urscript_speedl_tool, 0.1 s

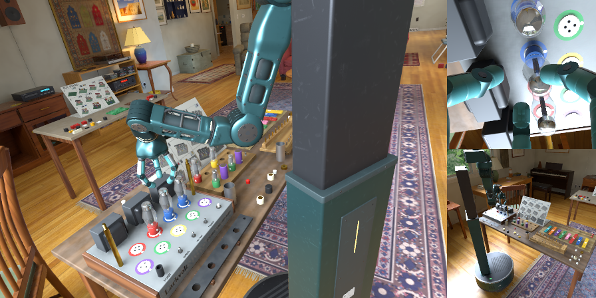R -251 434 699, 0 100 0, 30 0 -95, 40, tips 0 -28 152, 25 15 152, -24 14 152. Base. Camera 627, -6 45 89, 99 12 0

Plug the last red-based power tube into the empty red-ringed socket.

speedl(in_tool([0.054, -0.245, -0.028, 0.00, -0.01, 0.23]), a=5)
rq_move(177)
set_thumb([0.000, 0.000, 0.000])
set_index([0.000, 0.000, 0.000])
set_middle([0.000, 0.000, 0.000])
set_base([0.000, 0.000, 0.00])
